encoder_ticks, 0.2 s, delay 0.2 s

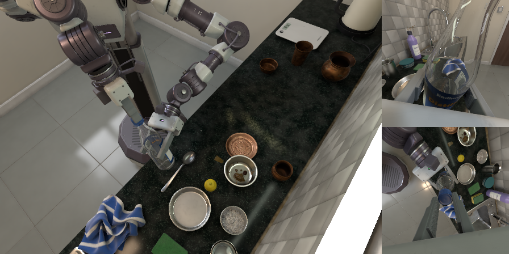R joints 134 -14 -122 83 -39 31 73, 519 174 289, 23 21 -95, 78 55 31, 29. L joints 30 61 -62 120 17 -22 -143, 576 186 157, 87 -46 -16, -49 -82 -29, 63. Torso joints 749. Camera 862 339 791, -50 -2 -86, 8 99 -8
3574,1883,662,2989,1600,2398,2883,29,2386,2743,1339,3418,2239,1798,424,63,749

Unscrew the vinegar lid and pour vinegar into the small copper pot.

3578,1880,656,2992,1607,2397,2276,0,2386,2745,1339,3421,2239,1798,424,53,749
